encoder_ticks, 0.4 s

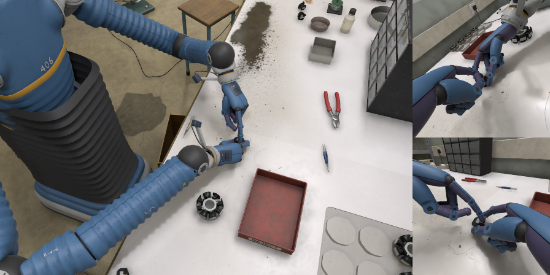R joints 84 42 -86 107 69 -32 68, 733 23 9, -19 66 -72, 96 28 0, 0, tips 25 59 142, 24 97 145, 6 31 67, -9 29 62. L joints 49 31 -33 115 53 -80 25, 712 84 27, -5 -27 -96, -86 50 -9, 0, tips 35 -90 107, 29 -119 142, 5 -31 68, -8 -28 61. Torso joints 225. Camera 866 -547 858, -20 55 -81, 94 33 -1
3004,2531,1065,3263,2828,1680,2821,0,25,59,142,24,97,145,6,31,67,-9,29,62,2609,2402,1671,3352,2651,1137,2330,0,35,-90,107,29,-119,142,5,-31,68,-8,-28,61,225

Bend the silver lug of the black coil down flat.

3003,2531,1065,3263,2827,1680,2821,0,26,64,140,24,93,145,6,30,68,-9,29,62,2637,2399,1677,3350,2668,1112,2338,0,35,-90,106,29,-117,143,5,-31,67,-8,-28,61,225
